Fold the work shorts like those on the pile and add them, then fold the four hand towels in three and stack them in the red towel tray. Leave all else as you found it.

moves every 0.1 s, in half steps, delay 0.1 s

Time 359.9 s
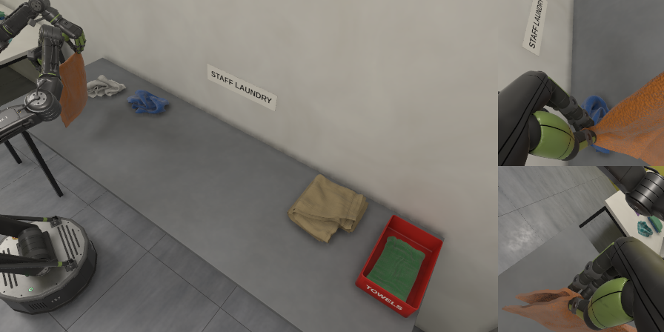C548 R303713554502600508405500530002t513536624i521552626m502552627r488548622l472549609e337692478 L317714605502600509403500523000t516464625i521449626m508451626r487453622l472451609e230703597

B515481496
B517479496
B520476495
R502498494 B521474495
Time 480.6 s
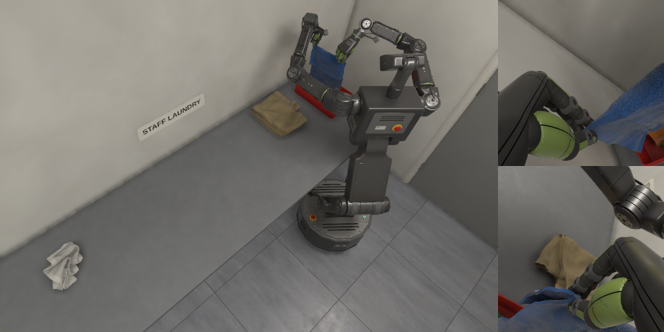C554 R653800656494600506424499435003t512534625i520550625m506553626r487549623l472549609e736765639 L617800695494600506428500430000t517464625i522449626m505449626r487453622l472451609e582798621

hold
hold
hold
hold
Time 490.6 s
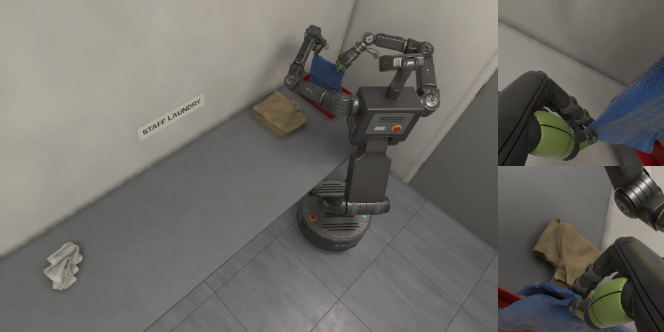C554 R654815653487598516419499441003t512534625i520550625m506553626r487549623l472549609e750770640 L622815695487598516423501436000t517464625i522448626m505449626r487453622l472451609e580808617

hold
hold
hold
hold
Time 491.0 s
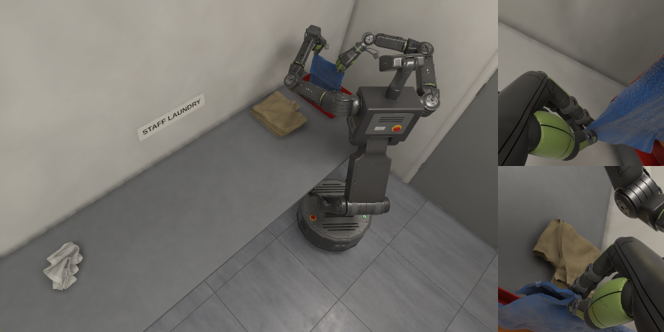C554 R654815653487598516419499441003t512534625i520550625m506553626r487549623l472549609e750770640 L622815695487598516423501436000t517464625i522448626m505449626r487453622l472451609e580808617

hold
hold
hold
hold
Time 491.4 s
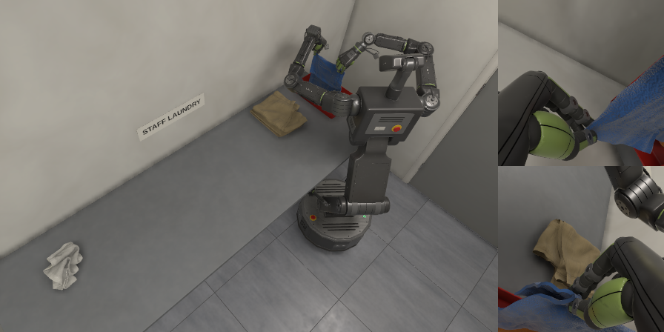C554 R654815653487598516419499441003t512534625i520550625m506553626r487549623l472549609e750770640 L622815695487598516423501436000t517464625i522448626m505449626r487453622l472451609e580808617

R518516518 L520516518
R535536537 L537538538500500502500
R540554540500498500500 L539554538
R537560532e515540507 L532558527500498500500
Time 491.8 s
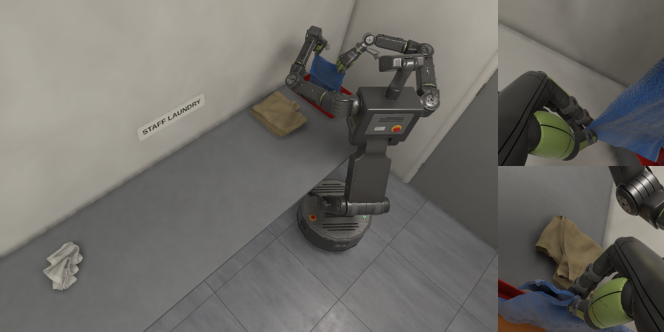C554 R659821658487598516419499441003t512534625i520550625m506553626r487549623l472549609e753776641 L626821700487598516423500436000t517464625i522448626m505449626r487453622l472451609e585811621

R536558528500496500500e518536504 L528558523500496500500
R537556530e516536504 L532556525502496500500
R541556534500496500500 L538556528502496500500
R547558539500496500500 L541556532500494500500
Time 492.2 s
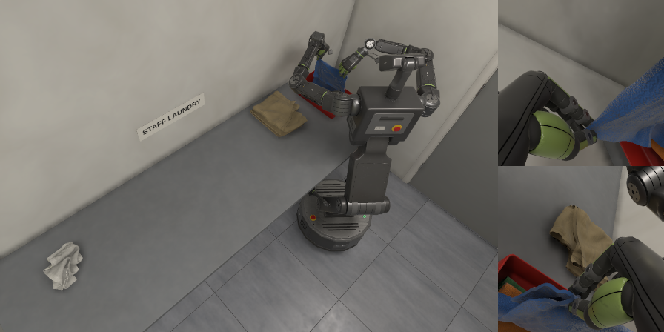C554 R666834666487598516421499439003t512534625i520550625m506553626r487549623l472549609e757784642 L633834706486598516425500434000t517464625i522448626m505449626r487453622l472451609e591816623

R549554539502494500500 L541554532500494500500
R549552539502494500500 L539552532502494500500
R543544534 L537544530
R539538532e500522502 L537538530
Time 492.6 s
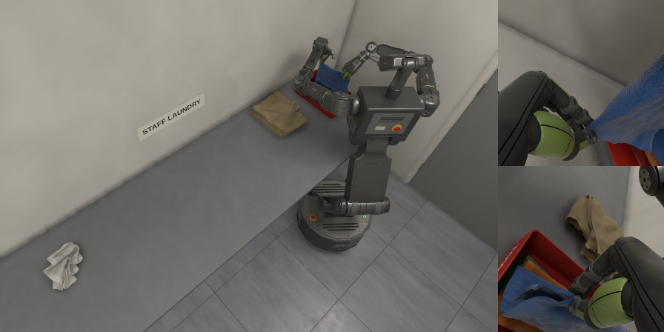C554 R676847674486598515424499435003t512534625i520550625m506553626r487549623l472549609e760792642 L641847713486598515428500430000t517464625i522448626m505449626r487453622l472451609e599820627

R534534527 L534534525
R528534521 L528532523
R521524514 L519524516
R513514509 L513512509
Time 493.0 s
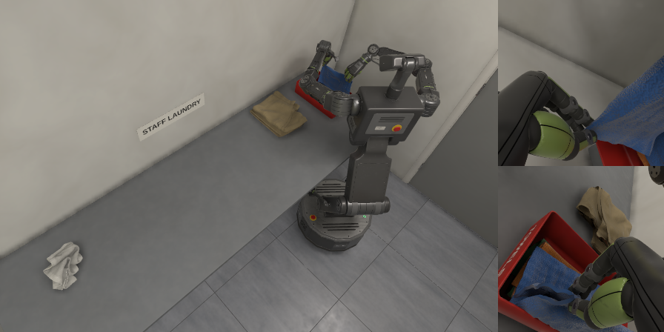C554 R683854680486598515424499435003t512534625i520550625m506553626r487549623l472549609e761796642 L648855719486598515428500431000t517464625i522448626m505449626r487453622l472451609e607821629

L508504501
hold
hold
R500498498
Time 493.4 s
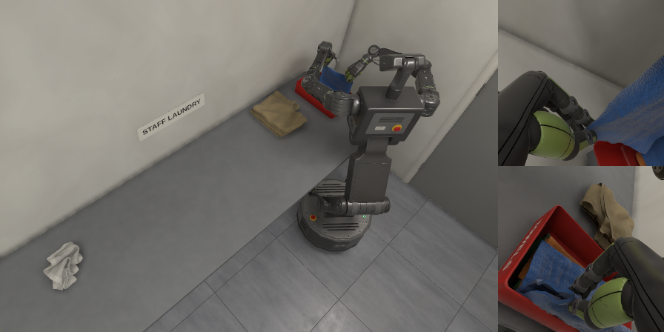C554 R684856681486598515424499435003t512534625i520550625m506553626r487549623l472549609e761797642 L649856720486598515428500431000t517464625i522448626m505449626r487453622l472451609e608821630

hold
hold
hold
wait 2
R489498485 L485498487504516496500
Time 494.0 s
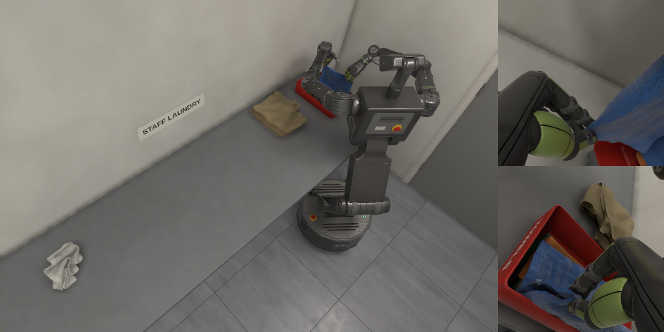C554 R684856681486598515424499435003t512534625i520550625m506553626r487549623l472549609e761797642 L649856720486598515428500431000t517464625i522448626m505449626r487453622l472451609e608821630

R475502471 L468502475507530493500
R463514462 L457512464507528495500
R458524458e479508506 L454524459504520496500
R461536462496500500500 L456536460500510498500
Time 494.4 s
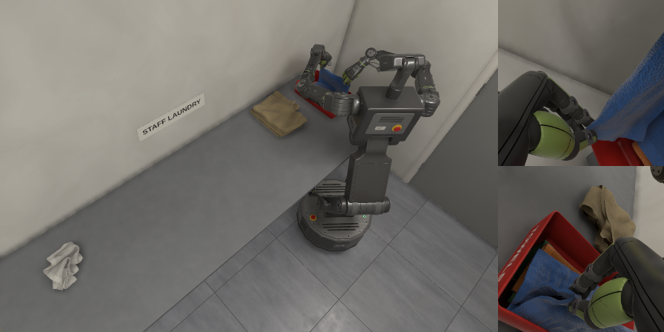C554 R677859675486598515424499435003t512534625i520550625m506553626r487549623l472549609e759798642 L641859714493597522416506445000t517464625i522448626m505449626r487453622l472451609e598826623

R465544469494498501500 L461544462494500499500
R471548471494496501500 L467548467492490501500
R474546473494494501500 L469548469492484501500
R476546476494496501500 L469546469490480503500i497521490
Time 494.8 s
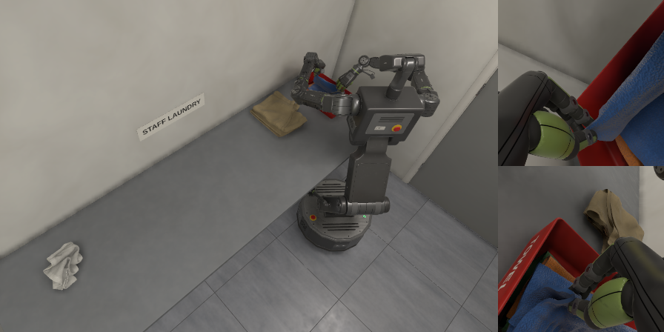C554 R670870668486598510425496433003t512534625i520550625m506554626r487549623l472549609e753805642 L633870707492598517420504441000t517464625i522448626m505449626r487453622l472451609e592831616

R474544473496496502500e470526499 L469542471490478503500
R474536473496498500500 L472536473489482505500
R474530475494498501500 L474532473489484507500
R480526480492498503500 L478524476489486505500
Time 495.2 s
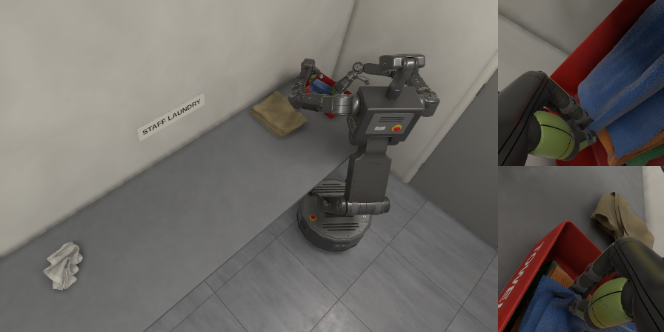C554 R664878663485599506427493432003t512534625i520550625m506554626r487549623l472549609e747810642 L626878700487599508429496430000t517464625i521448626m505449626r487453622l472451609e588834611

R486522483492496503500 L480522478489488505500e491498493
R487516485494496503500 L485516485493492505500
R491512489498500504500 L489510489495496506500
R495508491 L495508489496500504500
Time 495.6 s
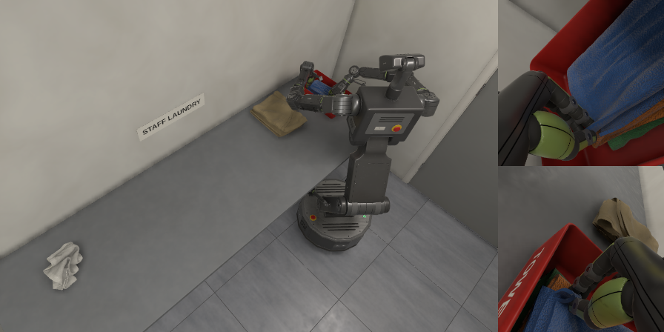C554 R660883660483598501428488431003t512534625i520550626m506554626r487549623l472549609e744815641 L622883697483599501434489426000t517464625i521448626m505449626r487453622l472451609e586834610

R499504494500500502500 L499504494
L500500496
hold
hold
hold
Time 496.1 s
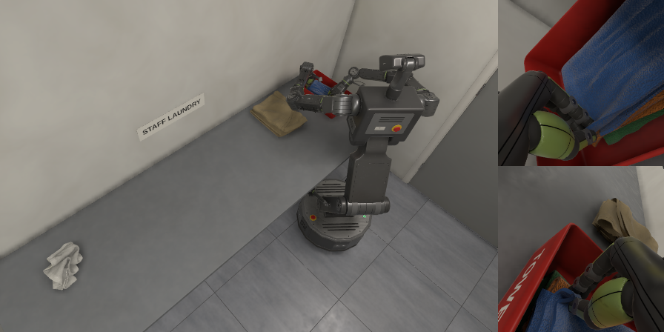C554 R660884659482598501429487431003t512534625i520550626m506554626r487549623l472549609e743815641 L622884696483598500433488426000t517463625i521448626m505449626r487453622l472451609e586834609

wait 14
R502498496500500498500t506528489i499487495m499492496r500502499l500503500 L502498498502500502500t501474488i498515493m499505496r500497500l500497500
Rt504511496i500501499m499502498r500511501l499508500 Lt499491496i500501498m499495499r500494499l499492500
Rt503498499i501511500m499509499r500512499l499515501 Lt499505499i501490500m499489500r499481502l500487500
Rt504495500i502513500m499510499r501510499l500514500 Lt500508500i503488500m500488500r500485501l500486500
Rt504493500i501512498m499508499r500507499 Lt499510500i502490499m501490500r500490500l502493500
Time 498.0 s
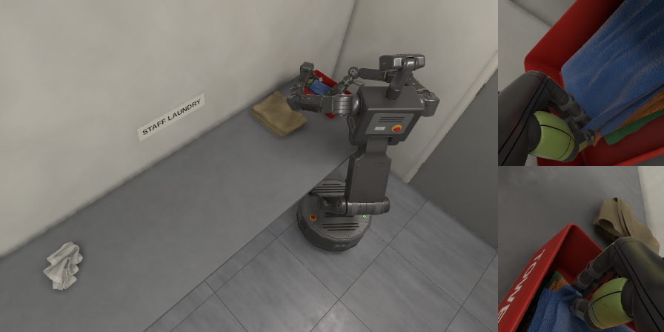C554 R660884659483599501428488431006t512535624i520555626m504558626r487557623l471557610e743815641 L622884696482598501434488426003t516462624i520444626m504444625r487446622l472444609e586834609

Ri501507500m500503500r500504500l501504499 Lt499506500i501495499m500496500l501495500
R502496498t502496500i500501500 L502496496t500501500i500499500
R500494498 L502494496i500501500m500501500
R500490496m500499500 L500490496t500496500i499500500r500504500l500503500
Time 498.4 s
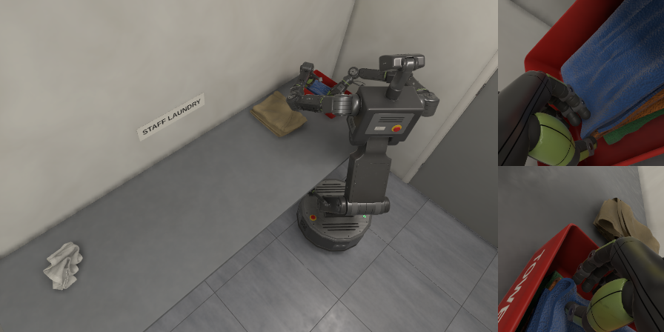C554 R660884659483599500428488431021t516529624i521565625m504564625r487564622l472566609e743815641 L622884696482598501434488426020t515471624i521435625m504436625r487436622l473434609e586834609

R499484494t500499500r500497500l500496500 L498484496t501491498i500503499m500502499
R499480494t499507499i500497499m500498499r500495500l500495500 L497478494t501489497i500504499m500502499
R495474491t500513497i500494498m500497499 L493472491t501493498i500503499l500502500
R491468487t499501500i500499500m500499500r500497500l500497500 L491468487t499507502i500498501m500499501r500496500l500496500
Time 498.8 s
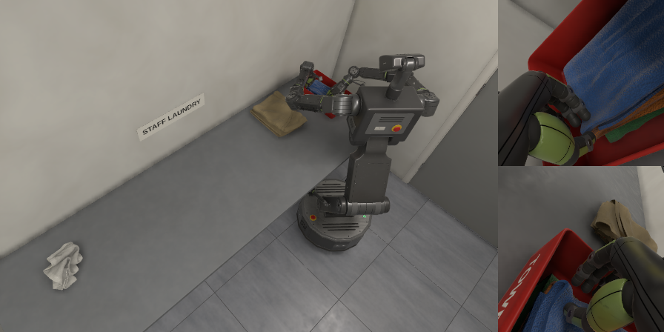C554 R659880658483599501428488431017t516531624i521563625m504563625r487560622l472562609e744813641 L621880695482598501434488426008t516462622i521439624m504437624r487440622l473437609e584833609

R488464483t500503499i500497500m500498500r500498500l500498500 L490464483502500498500i500497501
R486460483502500498500t499494502i500504501m500502501r500505500l500505500e493468507 L486460483502500496500
R484454482505500494500 L484454480503500494500
R482450480505498492500 L484450480505500494500
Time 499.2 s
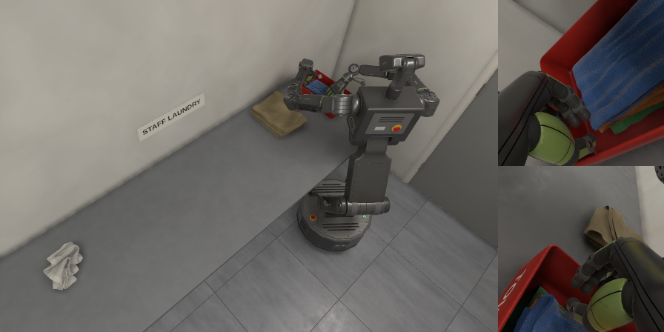C554 R656873656484599502428490431014t515533623i521562625m504562625r487561622l472563609e743806643 L617872692484599502433491426018t515469624i521436625m504436625r487436622l473434609e579830605

R486450483505500494500 L486450483505500494500
R491450487504500496500 L489450487504500496500
R495458491 L495458491502500496500
R497466494502500498500 L499466494502500496500
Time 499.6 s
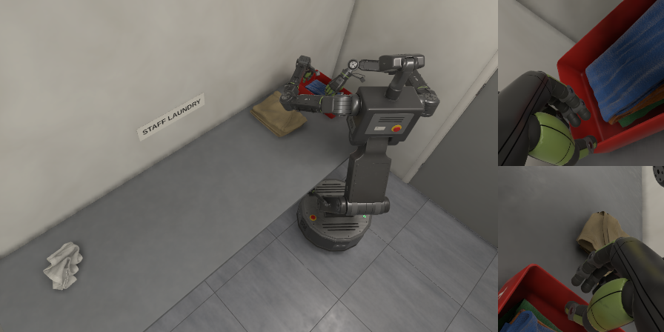C554 R653862653488599505428495431018t515530624i521564625m504564625r487564622l472566609e742799644 L614862690487599506433496426019t515470625i521436625m504436625r487436622l473433609e575827602

R500482496 L500480496
R502492496
hold
hold
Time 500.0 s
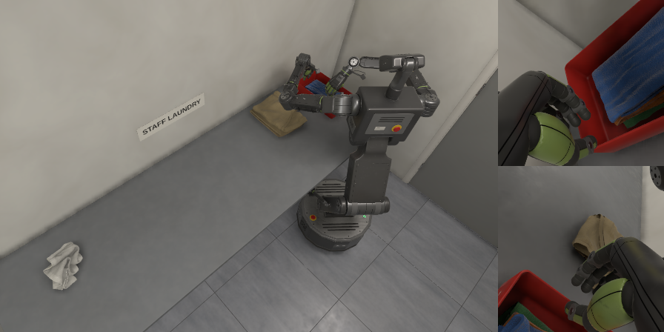C554 R652859652489599506428496431018t515530624i521564625m504564625r487564622l472566609e742798644 L614859689489599506433497426019t515470625i521436625m504436625r487436622l473433609e574827602

R506496499500506500500t500494500i500506500m500506500r500506500l500506500 L503496494t500506500i500495500m500495500r500495500l500495500
R510494497498514498500t500487500i500512500m500513500r500510500l500512500e510486501 L503494492500502500500t500513500i500488500m500487500r501490500l500489500
R512492499498516498500r500510500 L503494490r501490500l500489500
R510492499498516500500r500508500l500507500 L503494490500504500500r500492500
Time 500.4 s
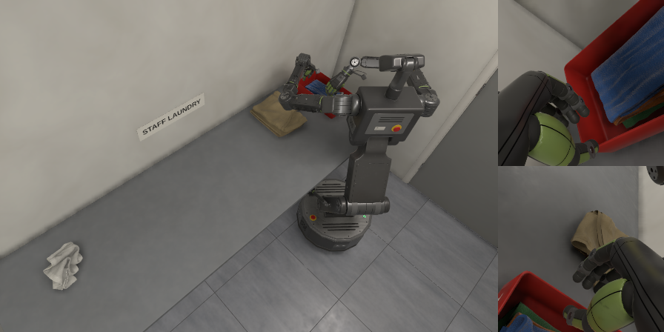C554 R654858653490599506423496437039t515520624i521574625m504574625r487573622l472576609e744795644 L614858688489599506433497426039t515480625i521427625m504426625r488427622l473424610e574826601

R512492499498518498500 L503494490498504500500m500498500
R514492499498520498500 L503492490498504498500
R512492499498522498500 L503492490
R514492497496522498500 L503494488500504500500
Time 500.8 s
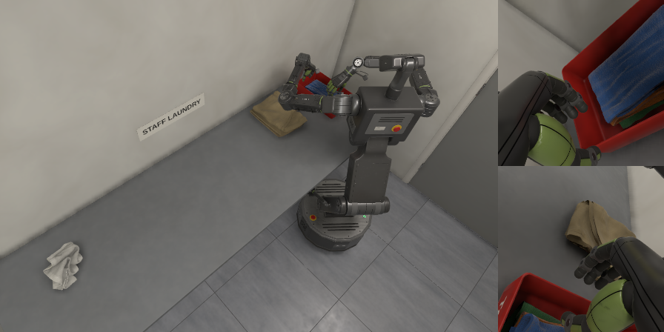C554 R656857653493600505414497449044t515517624i521576625m504576625r487577622l472579609e748792644 L614858687490599506431497428044t515483624i521424625m504424625r487423622l473422609e573826601

R516490500496524498500 L505492488498504500500
R516490500498524498500e514470497 L503492488498504498500
R516492500498526498500 L503492488498504498500
R518492498496528498500 L503492488498504498500
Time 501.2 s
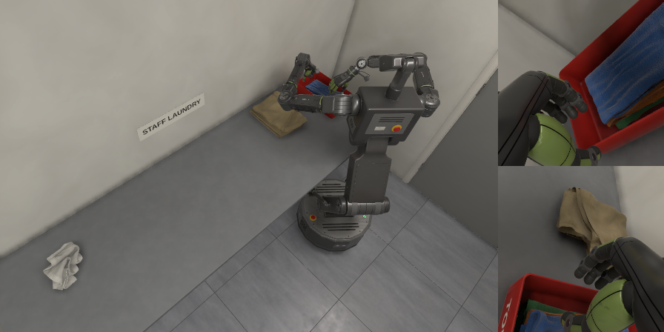C554 R659856653496600504406497466044t515517624i521576625m504576625r487577622l472579609e752786643 L615857684491600505428497430044t515483624i521424625m504424625r487423622l473422609e572826600

R520492500496530498500 L503492486498506498500
R520492500496532498500 L503494486500506498500
R520494500496534498500 L503494486500506498500
R522496500496534498500e501450490 L503496486498506498500
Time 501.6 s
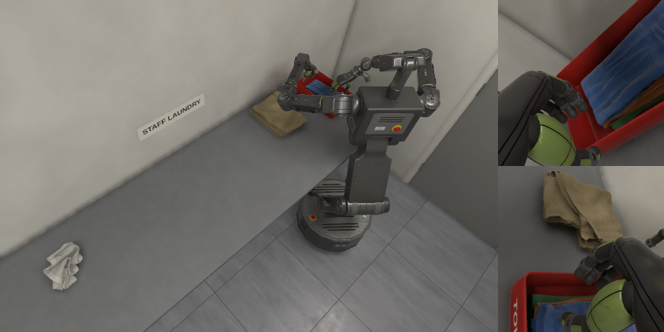C554 R663854654498600502401498490044t515517624i521576625m504576625r487577622l472579609e756778641 L615855682494600505425498434044t515483624i521424625m504424625r487423622l473422609e571825598

R522496500496536498500e493442487 L503496486
R522498500496536498500e486434483 L503498486498504500500
R524498500498538498500e478432480 L503498486498506498500
R524498502500538498500e470432477 L503498486498506498500
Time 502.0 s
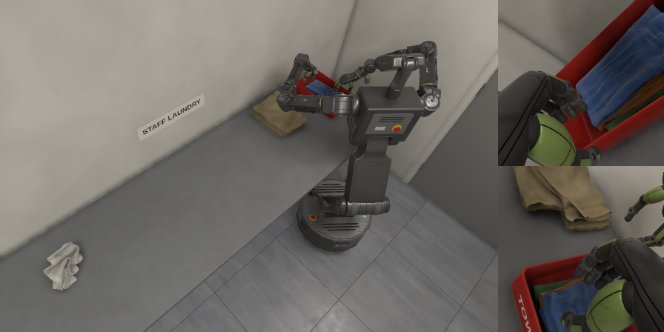C554 R668854654500600500401500517044t515517624i521576625m504576625r487577622l472579609e753763637 L616856679495600503423498437044t515483624i521424625m504424625r487423622l473422609e571825597

R522500500500534500500e470444479 L503496488
R520502496498530500500e501486492 L503498488498504500500
R520500496498532500500e537528508 L505498490498504498500
R524500502500536500500e549542513 L505498490500504498500
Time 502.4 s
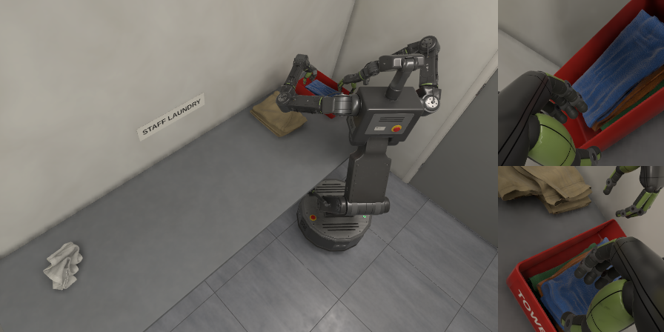C554 R672855654501600500409501541044t515517624i521576625m504576625r487577622l472579609e754759635 L616856677496600502421498439044t515483624i521424625m504424625r487423622l473422609e570825596

R524500504502536502500e539538510 L505496488500504500500
R522502502502534500500e527532507 L503498488498504500500
R520502502500532500500e520526504 L501500488498504498500
R518500502500530500500e514520503 L501500490
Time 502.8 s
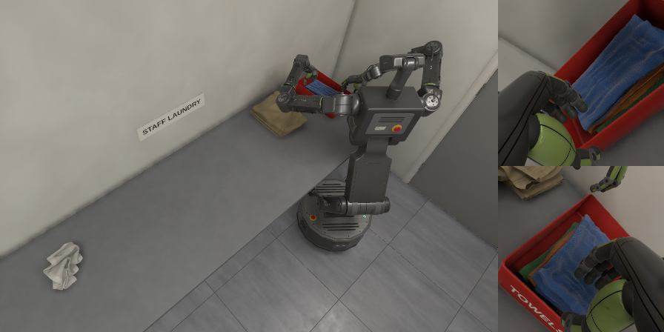C554 R677855656500600500422500563044t515517624i521576625m504576625r487577622l472579609e761766637 L616856675497600502419499441044t515483624i521424625m504424625r487423622l473422609e569825595

R518500502500530500500e510514503 L501498490500502498500
R520504500500528500500e506512503 L503498492498504500500
R518504500500524500500 L505500492498504500500
R518502500500522500500 L505500492
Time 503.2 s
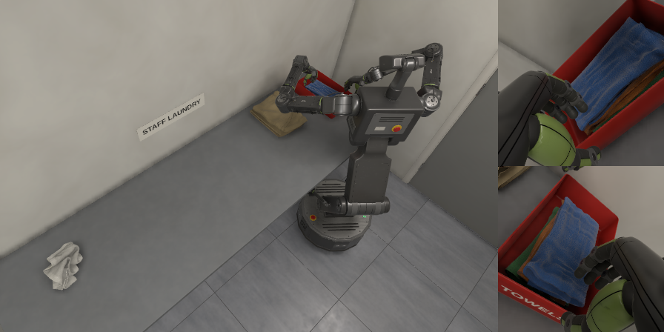C554 R680856656500600500437500578044t515517624i521576625m504576625r487577622l472579609e763769637 L617856674498600501418499443044t515483624i521424625m504424625r487423622l473422609e569825595

R516502502500522500500 L503498492500502498500
R514504501500522500500 L503498492
R512504499500520500500 L503500494500504500500
R512502499500518500500 L503500494
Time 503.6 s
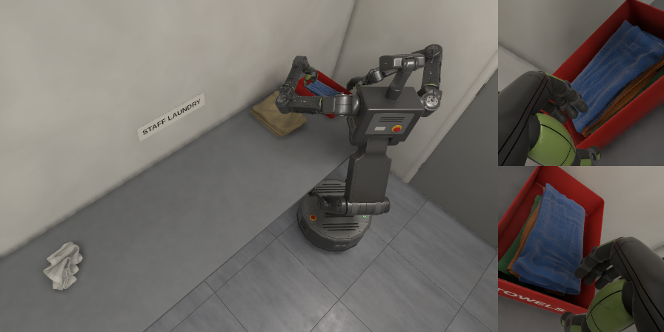C554 R683857657500600500449500586044t515517624i521576625m504576625r487577622l472579609e763771638 L617856673499600501417500444044t515483624i521424625m504424625r487423622l473422609e569825594

R514502499500516500500 L503500494498502500500
R514504501500516500500 L503500494
R510502501500512500500 L503498494500502500500
hold
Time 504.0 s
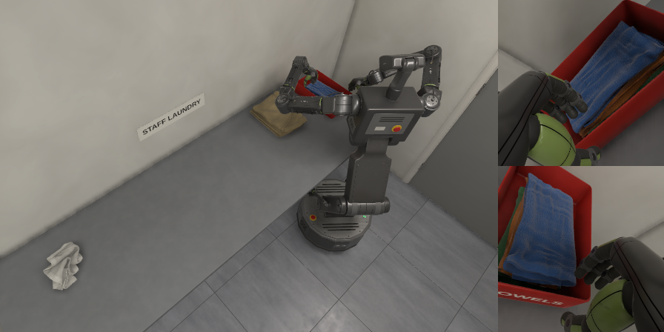C554 R685858657500600500461500592044t515517624i521576625m504576625r487577622l472579609e763773638 L617857672499600500416499446044t515483624i521424625m504424625r487423622l473422609e569825594

hold
hold
hold
B499502501
B496507504
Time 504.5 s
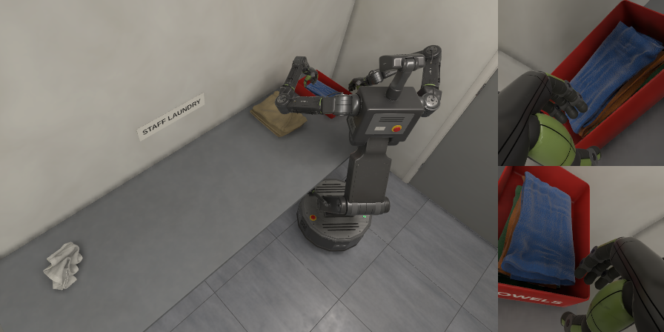C554 R685858657500600500461500592044t515517624i521576625m504576625r487577622l472579609e763773638 L617857672499600500416499446044t515483624i521424625m504424625r487423622l473422609e568825593

B491515508
B485523512
B480530515
B477536519
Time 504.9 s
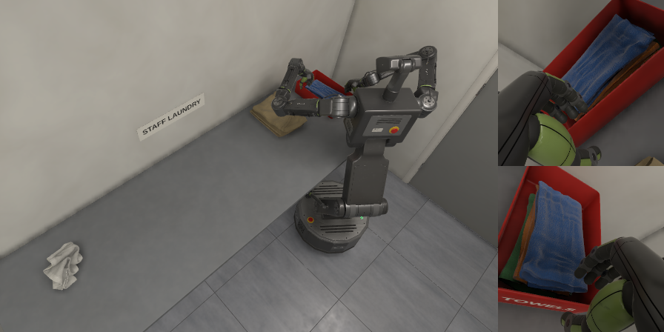C554 R673858651500600500458500591044t515517624i521576625m504576625r487577622l472579609e751773635 L604857663499600500418499443044t515483624i521424625m504424625r487423622l473422609e558825582

B473542522
B469548525
R500500498 B467551527
L500498498 B465554529
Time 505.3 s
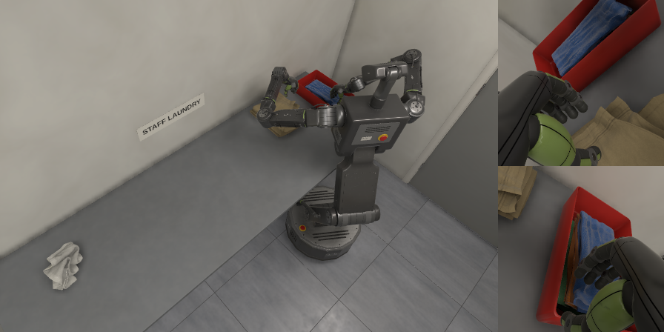C554 R646858635500600500451500587044t515517624i521576625m504576625r487577622l472579609e725773625 L576857642499600500422499437044t515483624i521424625m504424625r487423622l473422609e537825559

B463556530
B463557531
B462558531
B464556529
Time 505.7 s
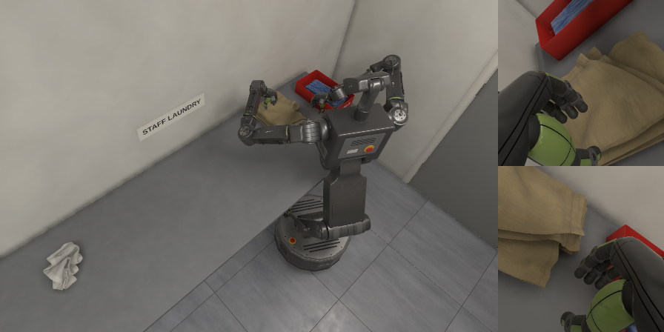C554 R614858613500600500443500582044t515517624i521576625m504576625r487577622l472579609e694773610 L544857613499600500428500430044t515483624i521424625m504424625r487423622l473422609e513825527

B465554529
L506496501500500500500 B466552528
B469547525
B473542522
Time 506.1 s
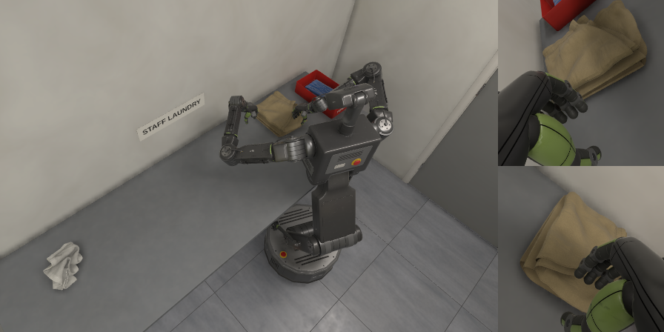C554 R590858593500600500437500578044t515517624i521576625m504576625r487577622l472579609e674773598 L520857588500600500434500425044t515483624i521424625m504424625r487423622l473422609e498825503

B477537520
B481530516
B485523512
B490515508
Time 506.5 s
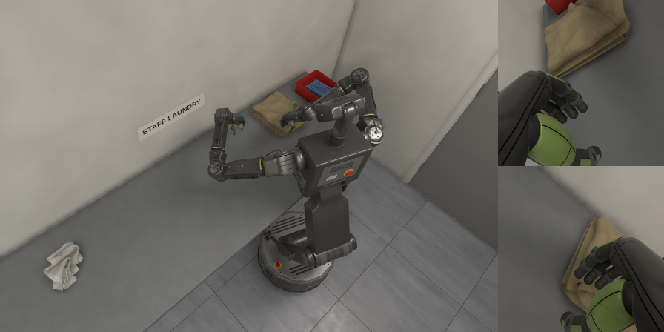C554 R572858576500600500433500574044t515517624i521576625m504576625r487577622l472579609e653773584 L503857567500600500438500421044t515483624i521424625m504424625r487423622l473422609e484826478

B495508504
B498504501
B499506501
B497512503
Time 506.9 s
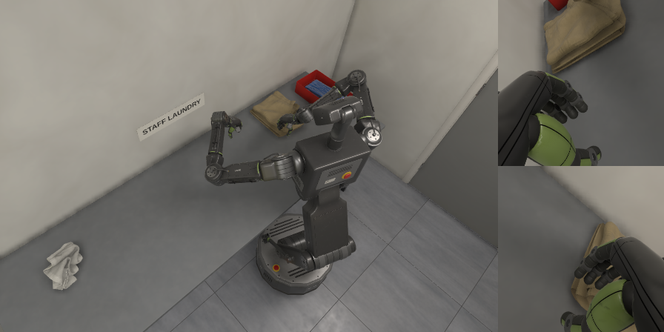C554 R571858574500600500432500574044t515517624i521576625m504576625r487577622l472579609e650773582 L501856564499600500439500421044t515483624i521424625m504424625r487423622l473422609e481826474

B495520505
B493527506
B491533507
B489537508
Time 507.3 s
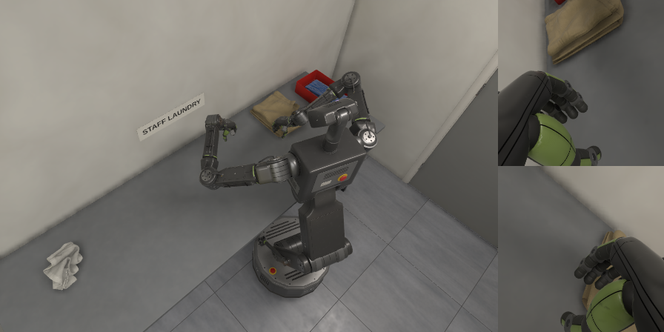C554 R559858566500600500431500572044t515517624i521576625m504576625r487577622l472579609e638773576 L490857555499600500440500420044t515483624i521424625m504424625r487423622l473422609e472825464

B488542509
B487546510
B486550511
B485554512
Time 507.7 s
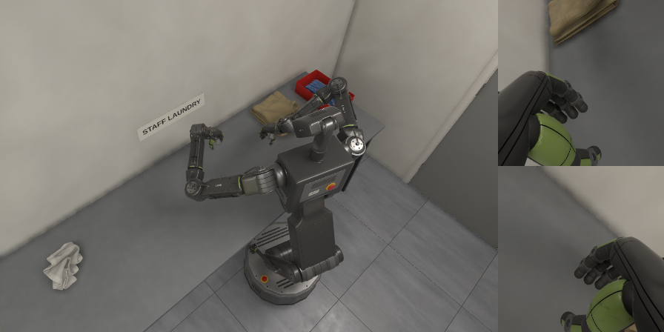C554 R540858552500600500429500570044t515517624i521576625m504576625r487577622l472579609e619773564 L471857539499600500443500418044t515483624i521424625m504424625r487423622l473422609e456825447

B484556513
B483559513
B483561514
B483561514
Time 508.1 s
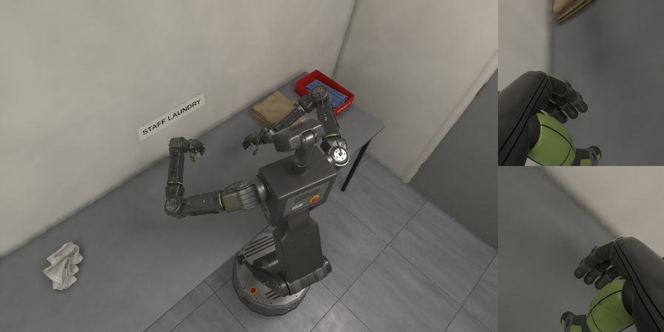C554 R516858532500600500426500567044t515517624i521576625m504576625r487577622l472579609e595773547 L448857516499600500446500416044t515483624i521424625m504424625r487423622l473422609e437825425

B483560514
L504498500 B483560513
B483559513
B484557512
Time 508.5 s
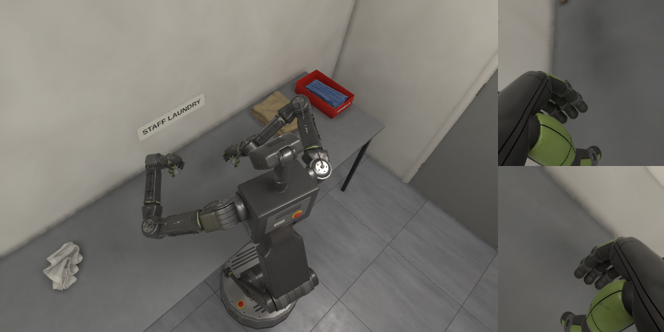C554 R492858511500600500423500564044t515517624i521576625m504576625r487577622l472579609e570773530 L425857493500600500450500414044t515483624i521424625m504424625r487423622l473422609e418825401

B485554512
B486550511
B487545510
B488540509
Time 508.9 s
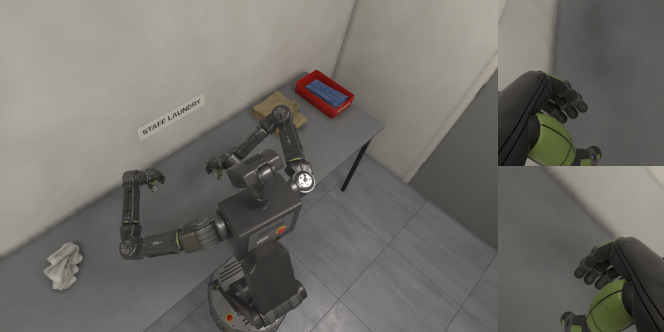C554 R473858492500600500421500561044t515517624i521576625m504576625r487577622l472579609e551773514 L406857472500600500453500412044t515483624i521424625m504424625r487423622l473422609e402825380

B490536508
B491531507
B493525506
B495519504
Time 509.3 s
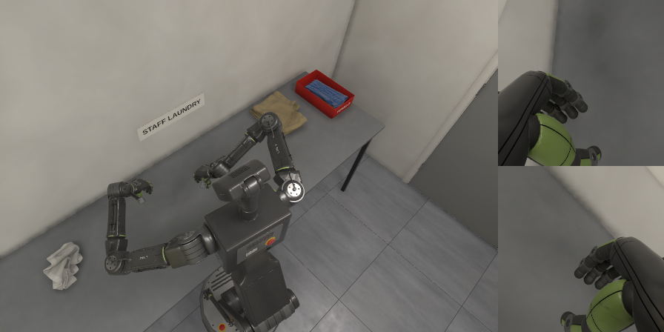C554 R461858481500600500420500560044t515517624i521576625m504576625r487577622l472579609e539773504 L395857458500600500455500411044t515483624i521424625m504424625r487423622l473422609e393825367

B497513503
hold
B499503501
B499506501
